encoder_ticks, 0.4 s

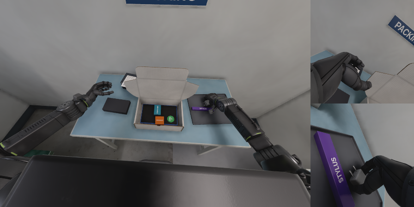R joints 19 41 -31 76 37 -31 -12, 572 -346 21, 22 -22 -95, 90 42 12, 33, tips 13 11 105, 18 56 105, 4 56 105, -11 56 102, -23 76 91. L joints -18 64 -8 116 165 0 -29, 480 264 237, 41 -88 -26, -91 -42 0, 44, tips 12 -12 105, 18 -68 105, 3 -68 105, -10 -69 102, -24 -70 92. Torso joints 825. Base. Head 4 58. Camera 122 5 681, 53 3 -85, 6 -100 0
2264,2517,1692,2907,2471,1695,1917,33,13,11,105,18,56,105,4,56,105,-11,56,102,-23,76,91,1840,2780,1961,3362,3924,2043,1724,44,12,-12,105,18,-68,105,3,-68,105,-10,-69,102,-24,-70,92,825,0,0,2048,2089,2706

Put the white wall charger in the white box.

2222,2609,1705,3090,2510,1625,1934,18,13,34,101,17,44,102,4,48,103,-11,53,101,-23,72,92,1838,2779,1964,3364,3923,2043,1723,44,13,-11,105,18,-68,105,3,-68,105,-10,-68,102,-24,-70,92,825,0,0,2048,2089,2706
